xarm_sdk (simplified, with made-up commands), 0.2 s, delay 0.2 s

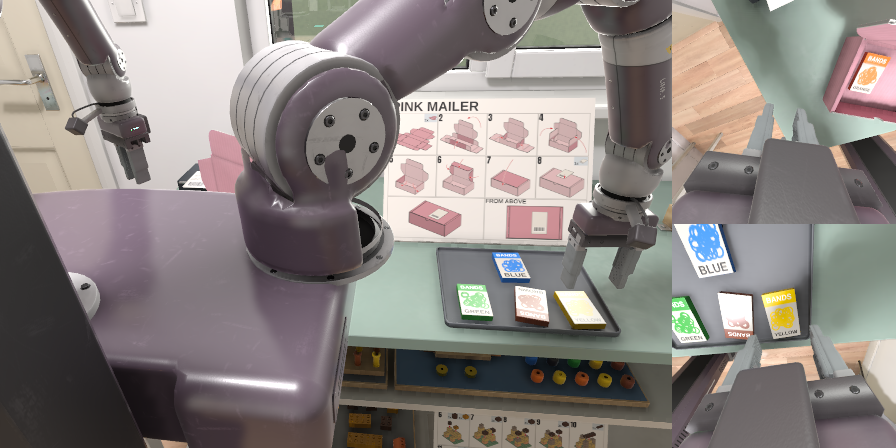R 328 -566 83, -1 1 -100, 10 -99 -1, 65. L 495 275 161, 1 0 -100, -52 -85 -1, 28. Base. Camera -253 -255 524, 84 14 -52, 14 -99 -4
right.set_servo_cartesian([327.6, -566.1, 82.8, -179.5, 0.6, 6.0])
right.set_gripper_position(586)
left.set_servo_cartesian([494.8, 274.7, 161.2, -179.6, -0.4, -31.5])
left.set_gripper_position(251)
base.move(0.0, 0.0, 0.0)

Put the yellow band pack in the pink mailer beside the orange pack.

right.set_servo_cartesian([335.3, -567.4, 49.2, -179.6, 0.3, 6.0])
right.set_gripper_position(559)
left.set_servo_cartesian([494.8, 274.8, 161.1, -179.6, -0.5, -31.5])
base.move(0.1, -0.2, 0.0)
